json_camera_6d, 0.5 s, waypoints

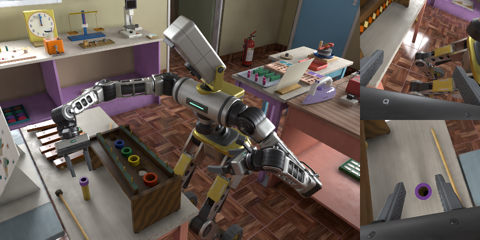R -344 178 1003, 32 95 -2, -83 27 -49, 48. L 147 142 1006, -62 11 77, 69 -40 61, 110. Base. Camera 1599, 4 -84 -53
{"right": {"position": [-0.344, 0.178, 1.003], "rotation": [0.455, -0.175, -0.873, -0.829, 0.275, -0.487], "gripper": 0.048}, "left": {"position": [0.147, 0.142, 1.006], "rotation": [-0.370, -0.913, -0.174, 0.689, -0.395, 0.608], "gripper": 0.110}, "base": [0.000, 0.000, 0.000]}

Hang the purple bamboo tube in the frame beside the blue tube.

{"right": {"position": [-0.346, 0.214, 1.027], "rotation": [0.461, -0.170, -0.871, -0.829, 0.269, -0.491], "gripper": 0.048}, "left": {"position": [0.147, 0.142, 1.006], "rotation": [-0.370, -0.913, -0.174, 0.689, -0.395, 0.608], "gripper": 0.110}, "base": [0.000, 0.000, 0.000]}
